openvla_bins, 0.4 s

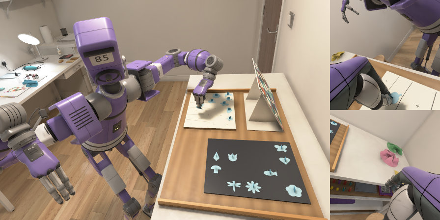R -297 203 616, 13 82 55, 74 29 -61, 96, tips 15 -12 123, 21 106 124, 4 106 125, -13 107 122. L 177 -26 1132, 7 86 50, 69 -41 60, 0, tips 15 -39 125, 17 -50 125, 7 -44 66, -10 -42 58. Camera 1587, -13 -82 -55

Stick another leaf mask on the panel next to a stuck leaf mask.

128 128 128 128 128 128 255 128 128 128 128 128 128 128 128 128 128 128 128 119 114 150 132 157 148 0 128 128 128 128 128 128 128 128 128 128 128 128
